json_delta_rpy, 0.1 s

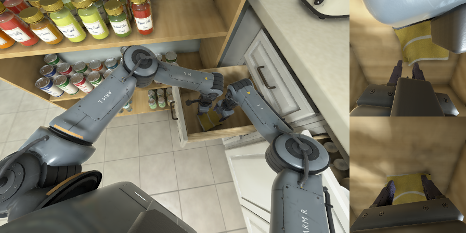R 595 -65 488, -2 1 -100, -61 -79 0, 70. L 547 50 509, 2 0 -100, -89 -45 -2, 30. Base. Head 31 69. Camera 208 29 1184, 31 19 -93, 52 -85 0

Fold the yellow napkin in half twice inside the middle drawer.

{"right": {"position": {"x": -2.6, "y": -0.2, "z": 4.1}, "rotation": {"roll": 0.1, "pitch": 0.8, "yaw": -0.5}, "grip": 0.32}, "left": {"position": {"x": 2.2, "y": 0.1, "z": 1.1}, "rotation": {"roll": -1.0, "pitch": 0.0, "yaw": -3.6}, "grip": 0.00}}
